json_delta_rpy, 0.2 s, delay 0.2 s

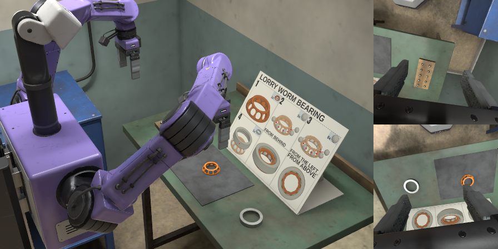R 481 -96 1119, 0 0 -100, 0 100 0, 94. L 433 362 1138, 0 0 -100, 0 100 0, 94. Base. Camera -149 -1029 1911, 42 72 -56, 86 -51 -1

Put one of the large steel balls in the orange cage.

{"right": {"position": {"x": 0.3, "y": 0.0, "z": -0.2}}, "left": {"position": {"x": 0.3, "y": 0.0, "z": -0.2}}, "base": {"forward": 28.5, "left": -0.1, "turn_left": -0.4}}
